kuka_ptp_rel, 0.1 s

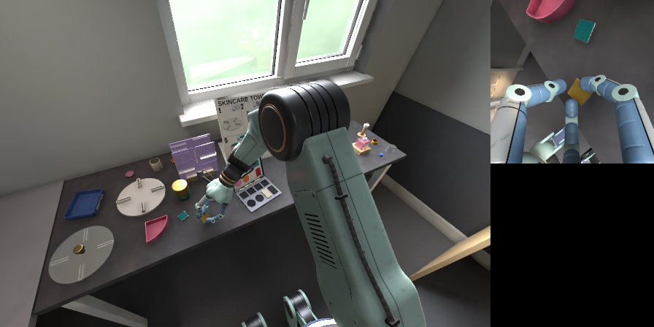R joints 0 33 103 51 56 41, 441 159 50, -11 65 -76, 14 -74 -66, 23, tips 0 -17 145, 18 9 146, -19 10 146. Torso joints 167. Base. Camera 54 176 669, 64 -29 -71, -41 -91 0

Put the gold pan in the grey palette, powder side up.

PTP_REL {A1 0.02, A2 0.02, A3 0.04, A4 0.03, A5 -0.02, A6 -0.07}
GRIP(8.4)
